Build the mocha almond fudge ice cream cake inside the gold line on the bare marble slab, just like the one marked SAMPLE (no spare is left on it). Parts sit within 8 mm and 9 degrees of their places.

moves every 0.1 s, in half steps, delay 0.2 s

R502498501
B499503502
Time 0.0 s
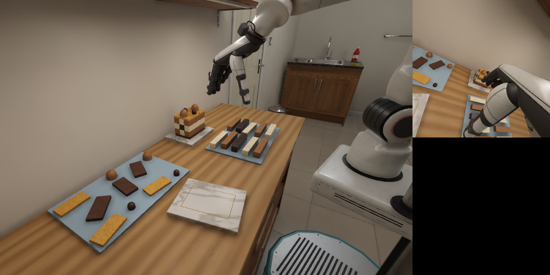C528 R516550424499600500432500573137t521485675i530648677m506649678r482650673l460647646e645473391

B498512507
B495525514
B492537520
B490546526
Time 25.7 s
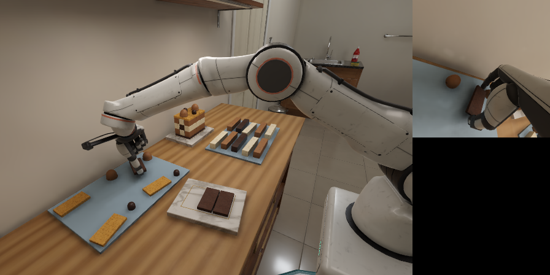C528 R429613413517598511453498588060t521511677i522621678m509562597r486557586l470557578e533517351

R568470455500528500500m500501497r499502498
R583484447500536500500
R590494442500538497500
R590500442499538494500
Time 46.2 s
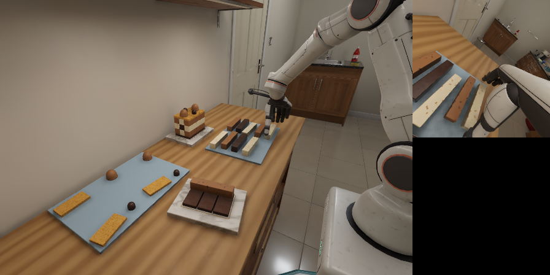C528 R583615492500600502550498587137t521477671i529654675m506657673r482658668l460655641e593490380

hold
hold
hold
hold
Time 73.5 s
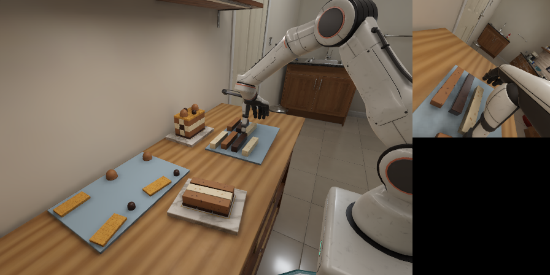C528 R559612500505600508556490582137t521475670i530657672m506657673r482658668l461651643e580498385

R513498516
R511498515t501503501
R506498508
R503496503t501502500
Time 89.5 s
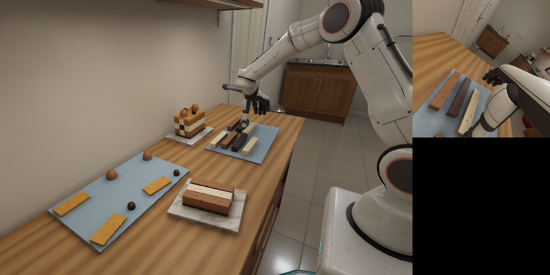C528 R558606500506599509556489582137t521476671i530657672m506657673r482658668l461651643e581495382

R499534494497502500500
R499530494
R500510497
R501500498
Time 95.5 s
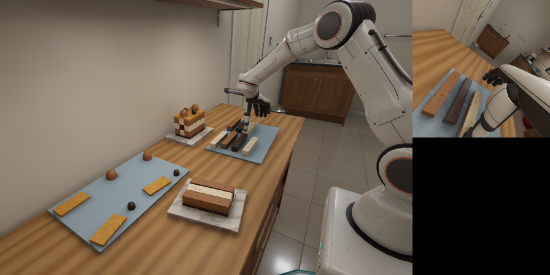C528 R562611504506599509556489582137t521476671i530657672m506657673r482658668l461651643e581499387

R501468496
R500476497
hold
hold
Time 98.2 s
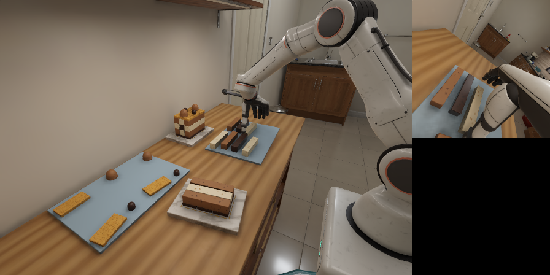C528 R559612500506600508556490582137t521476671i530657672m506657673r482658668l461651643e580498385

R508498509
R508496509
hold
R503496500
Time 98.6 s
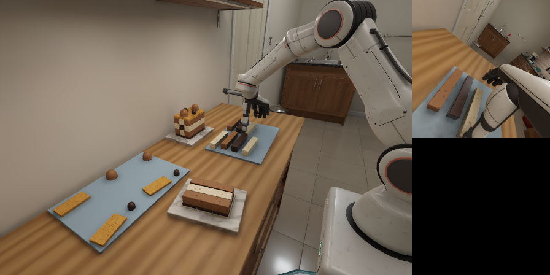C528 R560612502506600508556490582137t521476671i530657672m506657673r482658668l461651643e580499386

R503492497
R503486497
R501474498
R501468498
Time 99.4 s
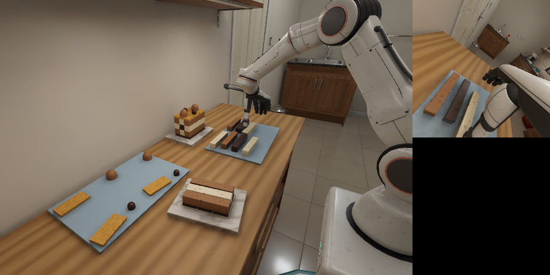C528 R560606503506599508556490582137t521476671i530657672m506657673r482658668l461651643e581497384

hold
R499498492
R494498485
R490496484
R491496485
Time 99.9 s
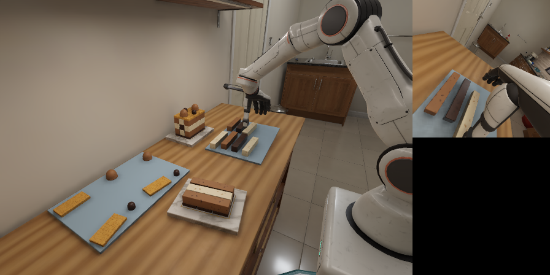C528 R560606502506600508556490582137t521476671i530657672m506657673r482658668l461651643e581496384

R496498489
hold
hold
hold
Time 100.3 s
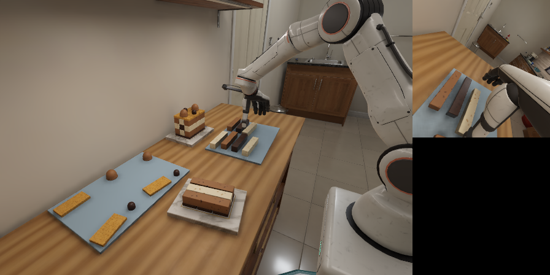C528 R558606500506599508556490582137t521476671i530657672m506657673r482658668l461651643e581496383

R501516496
R501532496
R501528496
R500510497
R501502498
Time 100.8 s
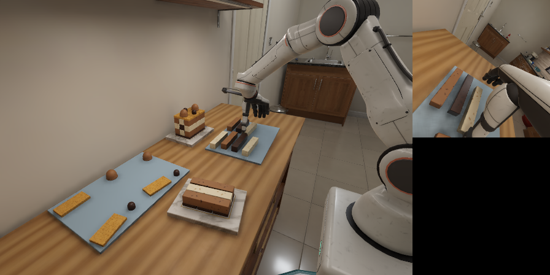C528 R558611500506600508556490582137t521476671i530657672m506657673r482658668l461651643e580497384

hold
R504498501
R505496504
R508498506
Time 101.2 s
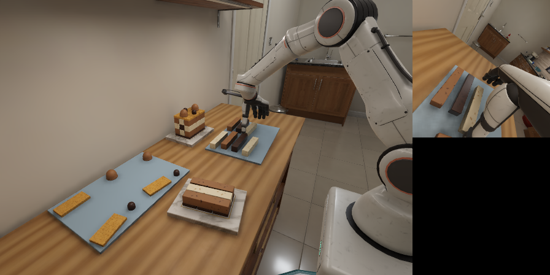C528 R559612500506600508556490582137t521476671i530657672m506657673r482658668l461651643e580498385

R508498509
R508496509
R506496508
hold
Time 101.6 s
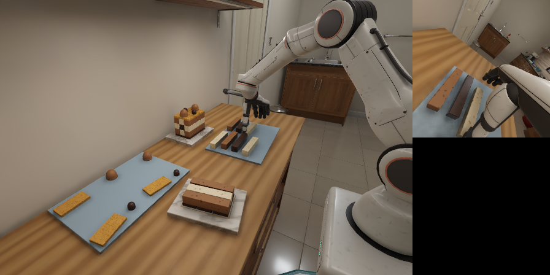C528 R560612502506600508556490582137t521476671i530657672m506657673r482658668l461651643e580498386

R503496500
R501490498
R503484497
R503476497
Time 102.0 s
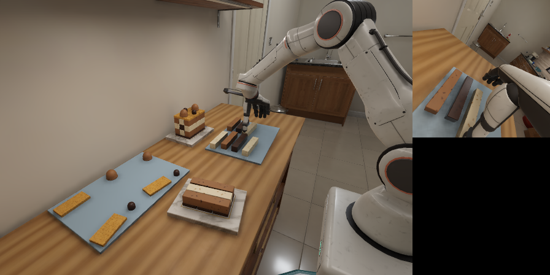C528 R560611503506600508556490582137t521476671i530657672m506657673r482658668l461651643e581498386

R501468498
R501476498
hold
hold
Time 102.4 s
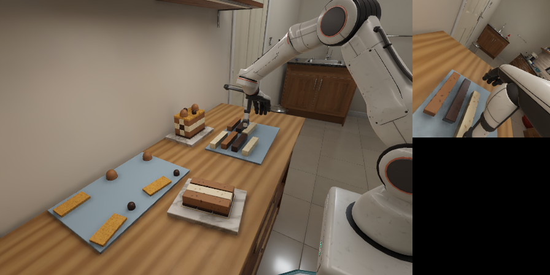C528 R561606503506599508556490582137t521476671i530657672m506657673r482658668l461651643e581497384

R500498497
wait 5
R497500495499500502500
R492504491496500505500
R487508484493500505500
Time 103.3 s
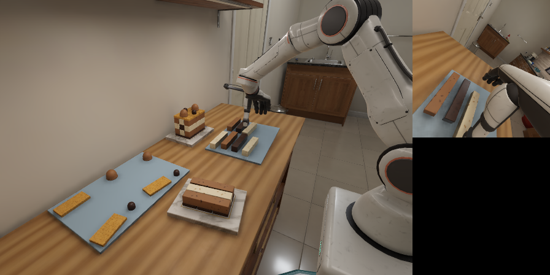C528 R560606502505600508556491582137t521476671i530657672m506657673r482658668l461651643e581497384

R487510481491500505500
R487508484493500505500
R492506488495500503500
hold
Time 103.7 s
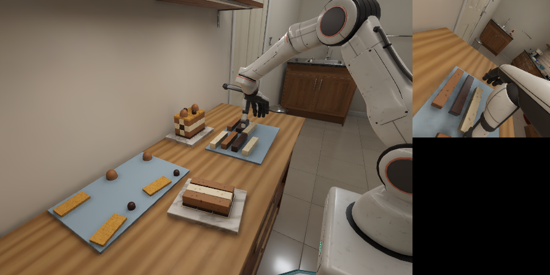C528 R557609499502600502556497583137t521476671i530657672m506657673r482658668l461651643e581497385

hold
hold
R503494497503500500500
R504490498504500498500
R506486499507500495500
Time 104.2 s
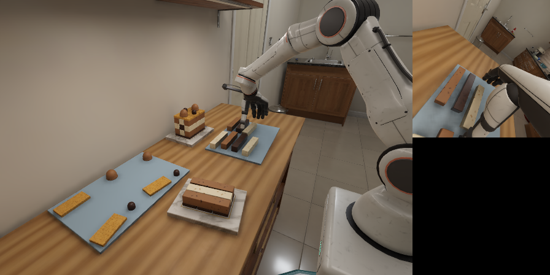C528 R556609499501600502556498583137t521476671i530657672m506657673r482658668l461651643e581497384

R507484501509500495500
R507484501508500496500
R506488499505500497500
hold
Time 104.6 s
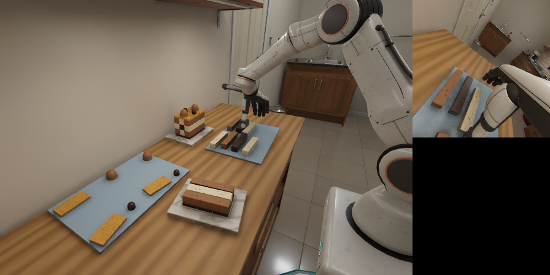C528 R558606499504600507556492582137t521476671i530657672m506657673r482658668l461651643e581496383

hold
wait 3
R504498498
hold
hold
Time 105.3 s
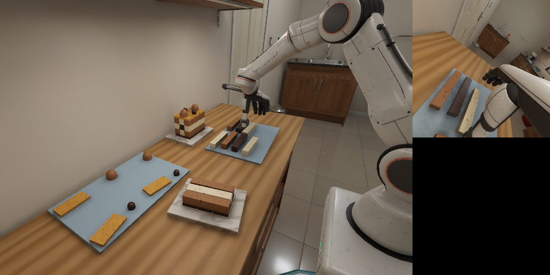C528 R558606500505600508556490582137t521476671i530657672m506657673r482658668l461651643e581495383

hold
R501516498501500498500
R503532497
R503528497
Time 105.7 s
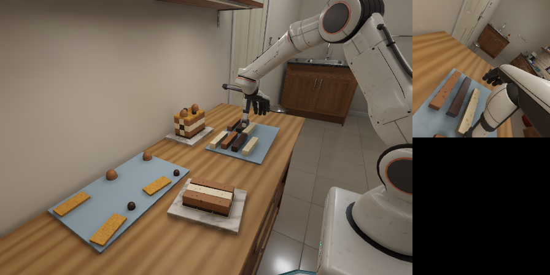C528 R559607500506599508556490582137t521476671i530657672m506657673r482658668l461651643e581496383

R501510498
R501502498
R503500500
R504498501
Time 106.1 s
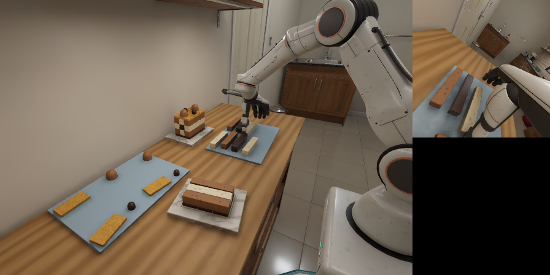C528 R559612500506599508556490582137t521476671i530657672m506657673r482658668l461651643e580497384

R505496504
R508496509
R511498512
R511498515
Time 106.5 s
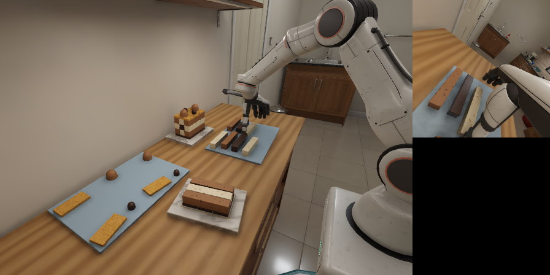C528 R560612501506599508556490582137t521476671i530657672m506657673r482658668l461651643e580498385

R511496515
hold
R503496500
R501492498
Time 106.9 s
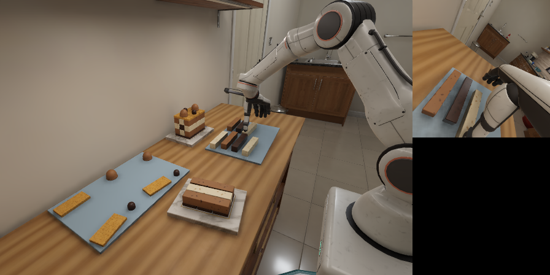C528 R562611504506599508556490582137t521476671i530657672m506657673r482658668l461651643e581499387

R501486498
R503474497
R501468496
R500476497
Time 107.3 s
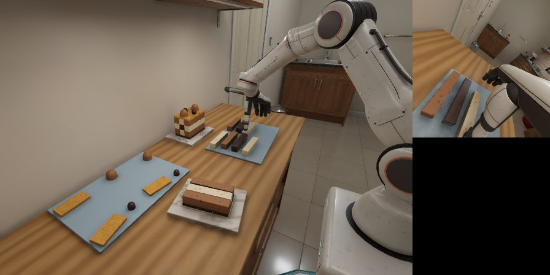C528 R562609504506599508556490582137t521476671i530657672m506657673r482658668l461651643e581498386

hold
hold
hold
R498498493
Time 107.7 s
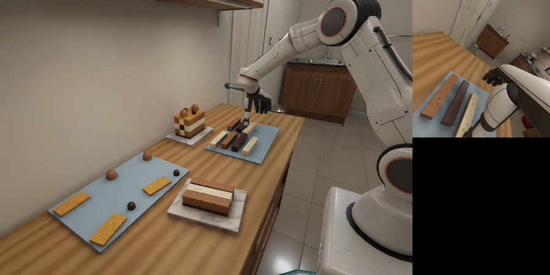C528 R562606504506599508556490582137t521476671i530657672m506657673r482658668l461651643e582497385

R496498489
R491496482
R488496480
R490496481
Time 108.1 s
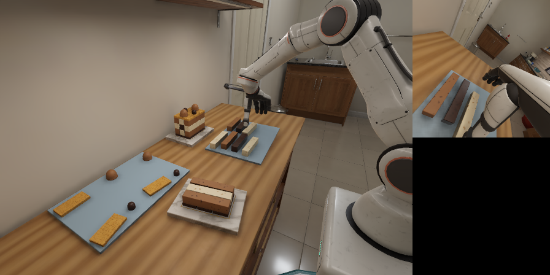C528 R560606502506599508556490582137t521476671i530657672m506657673r482658668l461651643e581496384

R493498486
R496498492
hold
hold
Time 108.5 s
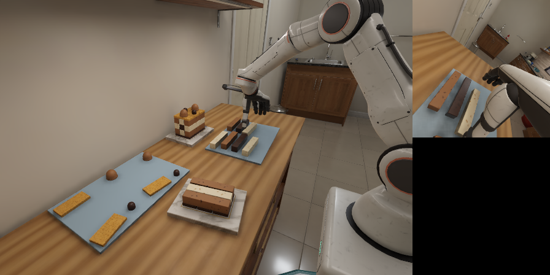C528 R558606500506599509556490582137t521476671i530657672m506657673r482658668l461651643e581496383

hold
R501516498499500502500
R501532498
R501528498
R500510497
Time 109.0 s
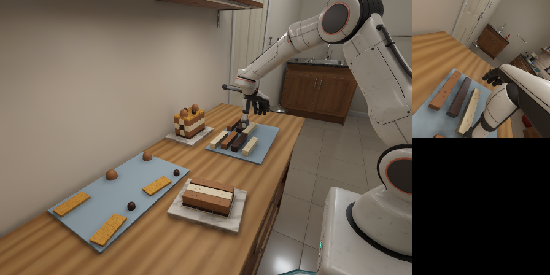C528 R558609500505600508556491582137t521476671i530657672m506657673r482658668l461651643e580497384

hold
R503498500
R503498503
R505498504
